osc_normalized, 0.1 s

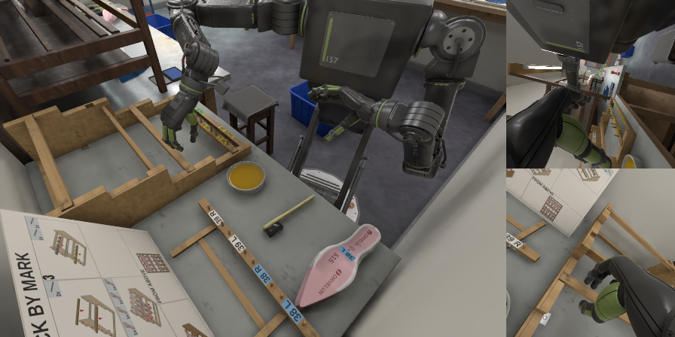R 464 -321 921, 1 1 -100, 94 -34 0, 28, tips 15 25 124, 23 69 126, 6 68 126, -10 40 66, -22 39 59. L 274 -6 989, 20 -74 -64, 67 58 -46, 96, tips 15 12 123, 21 -106 124, 4 -106 125, -13 -107 122, -28 -104 102. Base. Camera 825 98 1387, -58 -33 -75, -48 88 -1

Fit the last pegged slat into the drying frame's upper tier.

[0.073, 0.134, 0.007, 0.000, 0.000, 0.000, 0.43, 0.000, 0.000, 0.000, 0.000, 0.000, 0.000, 0.000, 0.000, 0.000, 0.000, 0.000, 0.000, 0.000, 0.000, 0.000, 0.002, 0.000, -0.001, 0.000, 0.000, 0.000, -1.00, 0.000, 0.000, 0.000, 0.000, 0.000, 0.000, 0.000, 0.000, 0.000, 0.000, 0.000, 0.000, 0.000, 0.000, 0.000, 0.000, 0.000, 0.000]
